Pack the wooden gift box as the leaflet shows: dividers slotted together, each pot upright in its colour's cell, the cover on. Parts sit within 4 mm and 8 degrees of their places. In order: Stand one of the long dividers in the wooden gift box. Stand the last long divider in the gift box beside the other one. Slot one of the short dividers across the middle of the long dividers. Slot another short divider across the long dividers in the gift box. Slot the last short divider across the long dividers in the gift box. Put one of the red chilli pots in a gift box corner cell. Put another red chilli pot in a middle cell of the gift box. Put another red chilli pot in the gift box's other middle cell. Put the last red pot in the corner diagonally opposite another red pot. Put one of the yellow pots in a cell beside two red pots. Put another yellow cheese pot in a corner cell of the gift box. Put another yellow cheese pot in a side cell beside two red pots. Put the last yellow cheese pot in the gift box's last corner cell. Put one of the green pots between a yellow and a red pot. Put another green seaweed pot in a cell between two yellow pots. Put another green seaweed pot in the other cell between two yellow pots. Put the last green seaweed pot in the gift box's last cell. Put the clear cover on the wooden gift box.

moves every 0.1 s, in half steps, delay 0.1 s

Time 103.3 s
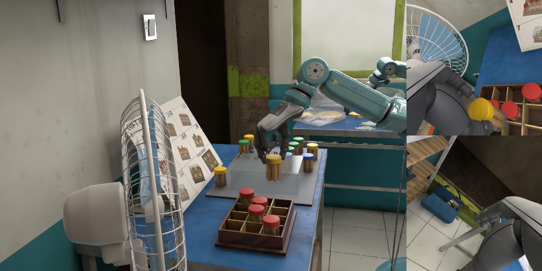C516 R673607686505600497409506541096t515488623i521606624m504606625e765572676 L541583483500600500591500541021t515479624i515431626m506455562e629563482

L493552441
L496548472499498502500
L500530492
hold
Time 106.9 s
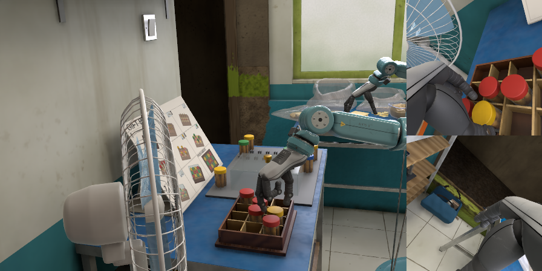C516 R673607686505600497409506541096t515488623i521606624m504606625e764572676 L541605476499600501592500540034t515487624i515420626m506456568e636571483

L545482598501524498500m500501505
L548492603501526498500
L548496603501526498500
L548498603501526498500
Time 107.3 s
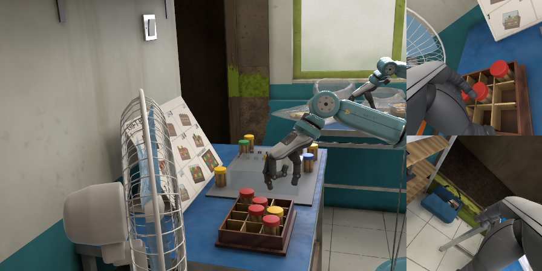C516 R673607686505600497409506541096t515488623i521606624m504606625e764572676 L551602496500600500597500523033t515487624i515420626m506457574e642575483

L548500603500526500500
L547502605500526500500
L548502603501526498500
L548500603502526499500e500510513
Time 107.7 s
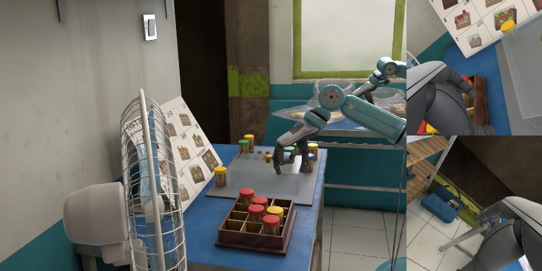C516 R673607686505600497409506541096t515488623i521606624m504606625e764572676 L559601515499600500600501506033t515487624i515420626m506457574e645578485

L548500603502526499500e497510516
L548500603500528500500e492514525
L548500603500526500500
L548500603501526498500
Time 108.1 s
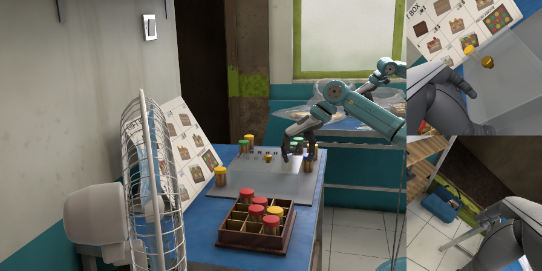C516 R673607686505600498409506541096t515488623i521606624m504606625e764572676 L570601540499600500599501484033t515487624i515420626m506457574e643582491

L548500603501526498500
L546500602500526500500
L546500602502526501500
L549500601502526499500
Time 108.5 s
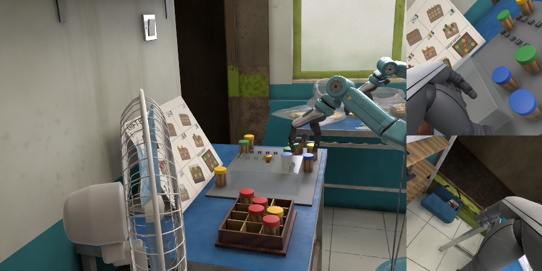C516 R673607686505600498409506541096t515488623i521606624m504606625e764572676 L580601562499600499594500466033t515487624i515420626m506457574e640586501

L549502601501526498500
L547504600500526500500
L547506600500526500500
L541508586500522500500
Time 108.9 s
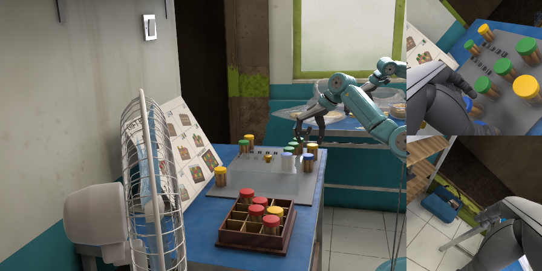C516 R673607686505600498409506541096t515488623i521606624m504606625e764572676 L590602584500600500586500449033t515487624i515420626m506457574e637589515

L529514563500516500500
L518514537502510499500
L508506515
hold
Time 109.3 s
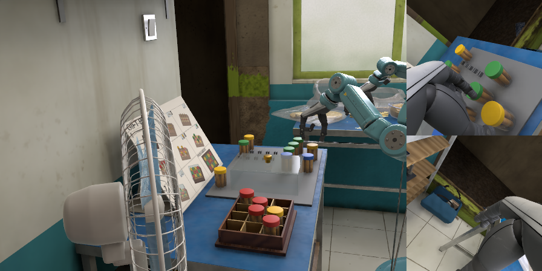C516 R673607686505600498409506541096t515488623i521606624m504606625e764572676 L595604595500600500580500440033t515487624i515420626m506457574e637590520

L500500500
hold
hold
L498516499t500497500i500503500
L498532499t500495500i500505500
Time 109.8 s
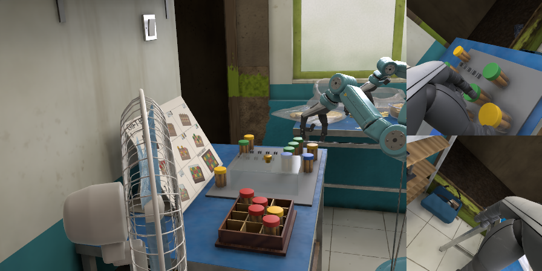C516 R673607686505600497409506541096t515488623i521606624m504606625e764572676 L595605596500600500580500440033t515486624i515420626m506457574e638590520

L500538500t500495500i500505500
L500532500t500496500i500506500
L500518500t500496500i500506500
L500506500t500496500i500507500
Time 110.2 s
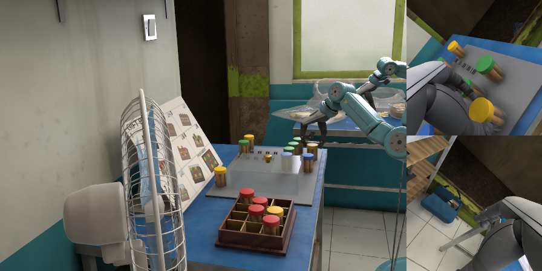C516 R673607686505600497409506541096t515488623i521606624m504606625e764572676 L595612596500600500580500440024t515481624i515427626m506457574e640591518

Lt500496500i500507500
L500498500t500499500i500504499
L500482500t500495499i501507498m500500499
L499460498t501490498i502510497m500500497
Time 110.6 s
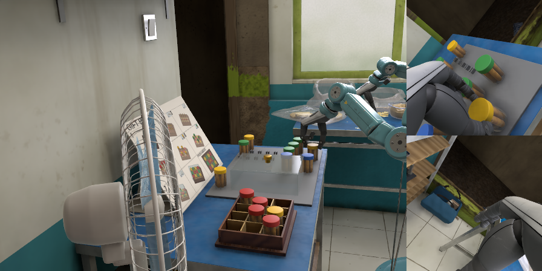C516 R673607686505600497409506541096t515488623i521606624m504606625e764572676 L595611596500600500580500440022t515481625i515430626m506457574e640591519

L493436488t501488498
L486424471t501488498i501510498m500500497
L473430444m500500497
L461444421m500500497
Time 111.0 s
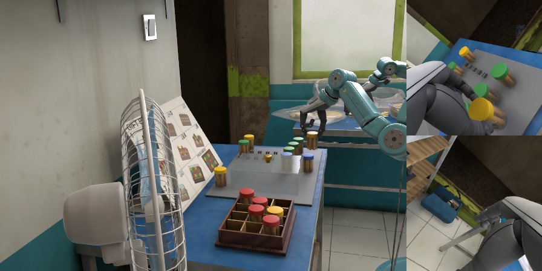C516 R673607686505600497409506541096t515488623i521606624m504606625e764572676 L592596589500600501580500440021t515479624i515430625m506457570e634587517

L455462409498498499500i501511498m500500497
L454476404
L453488402m500500497
L451494401
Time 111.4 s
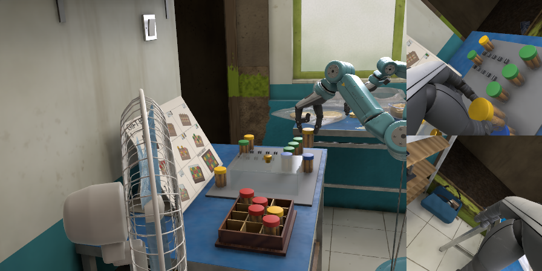C516 R673607686505600497409506541096t515488623i521606624m504606625e765572676 L584591572500600500581500441021t515479624i515431626m507457567e632584507

L451498401m500500497
L451498399500498500500
L451500399
L451500401m500499499
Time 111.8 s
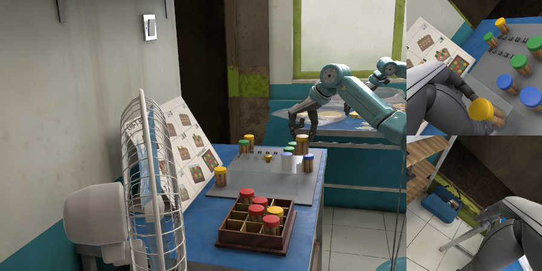C516 R673607686505600497409506541096t515488623i521606624m504606625e765572676 L574590550500600500581500441021t515479624i515431626m507457564e636578492

L451500401498498501500
L451500399
L453500400
L453500402500498500500e502480480
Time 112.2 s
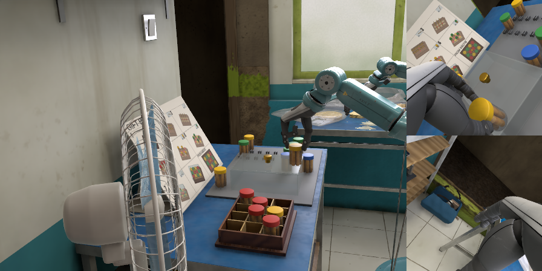C516 R673607686505600497409506541096t515488623i521606624m504606625e765572676 L564590529500600500581500442021t515479624i515431626m507456563e639572482

L451502401e494480486
L451502401e490478486
L453504402
L457508409
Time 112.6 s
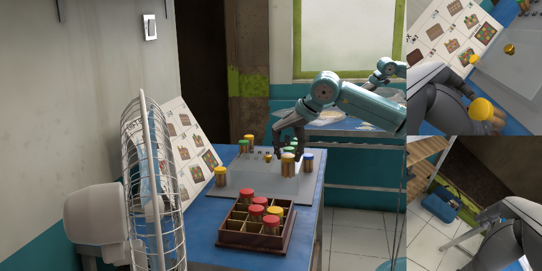C516 R673607686505600497409506541096t515488623i521606624m504606625e764572676 L553591505500600500582500442021t515479624i515431626m507456563e637566478

L465510429
L477514451498498501500
L489510476
L496504493
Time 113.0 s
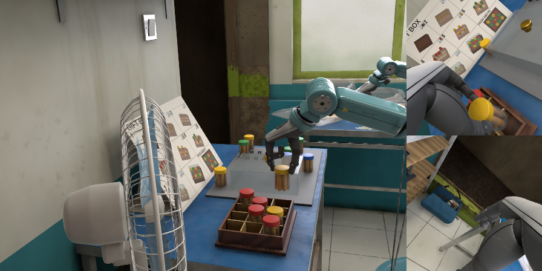C516 R673607686505600497409506541096t515488623i521606624m504606625e764572676 L548593494500600500582500443021t515479624i515431626m507456563e635563477

hold
L500500500
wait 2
L498520501501500498500
L495540503
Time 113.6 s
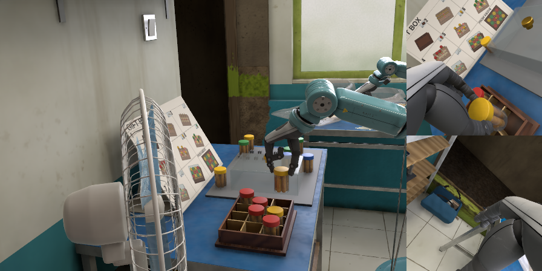C516 R673607686505600497409506541096t515488623i521606624m504606625e764572676 L548593494500600499582500443021t515479624i515431626m507456563e634563477

L496548501
L498548499
L500550500
L499548502
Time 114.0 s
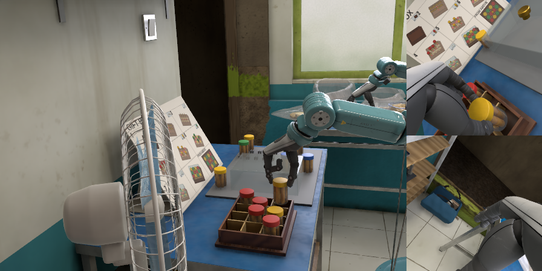C516 R673607686505600497409506541096t515488623i521606624m504606625e764572676 L547604494501600500582499443021t515479624i515431626m507456563e635567480

L500538500
L500528500
L500514500500500500500
hold
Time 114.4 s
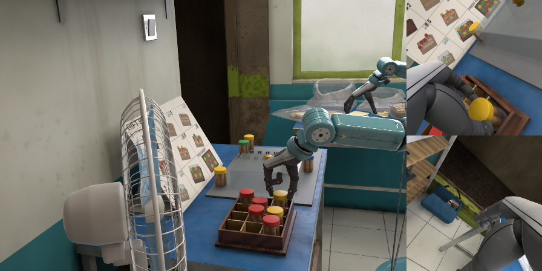C516 R673607686505600497409506541096t515488623i521606624m504606625e764572676 L547611494500600500582500443021t515480624i515431626m507456563e635569481

hold
Lt500492498i501508498
Lt500497500i500503500
L500500500t500501500i500499500
Lt500501500i500498500
Lt500502500i500498500
L500498500t500499500i500501500
L499480502t500503500i500498500
